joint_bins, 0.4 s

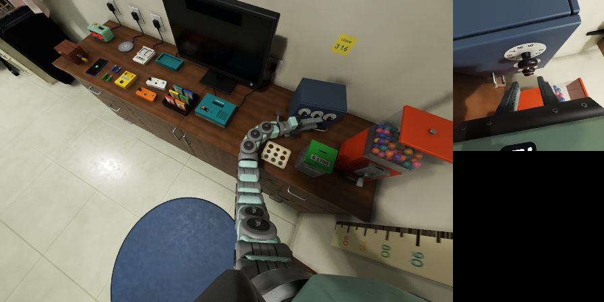R joints 43 9 1 16 -93 -26 0, 281 -620 111, -53 -85 6, 6 4 100, 39. Torso joints 240. Base. Camera 263 -36 742, 28 -23 -93, -64 -76 0

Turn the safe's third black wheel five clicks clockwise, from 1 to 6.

136 130 134 126 136 134 132 91 128 128 128 128
